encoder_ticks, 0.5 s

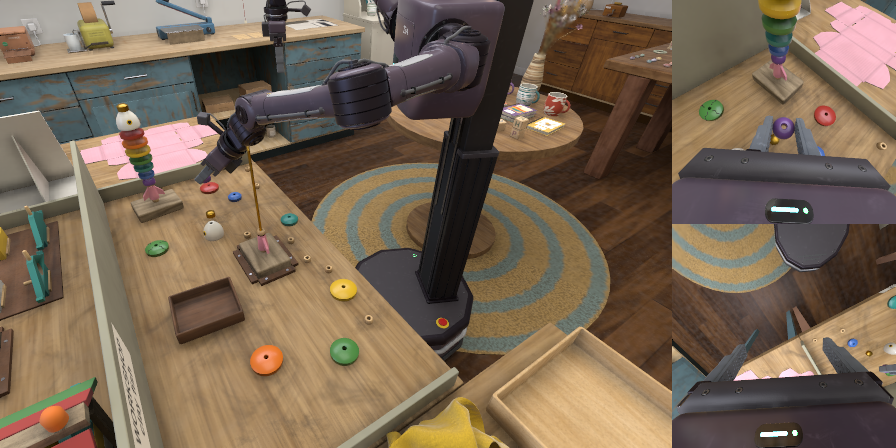R joints -35 138 50 109 -79 36 146, 460 -220 309, 1 0 -100, -1 100 -1, 110. L joints 91 40 -109 92 -31 -21 -67, 676 130 124, 66 -25 -71, -34 -94 0, 31. Torso joints 721. Camera 434 1017 626, -10 -78 -61, -99 12 0
1654,3619,2614,3285,1154,2459,3709,110,3088,2506,806,3089,1694,1804,1286,31,721

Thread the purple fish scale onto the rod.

1652,3617,2613,3286,1156,2456,3709,110,3221,2715,837,3281,1562,1858,1300,27,722
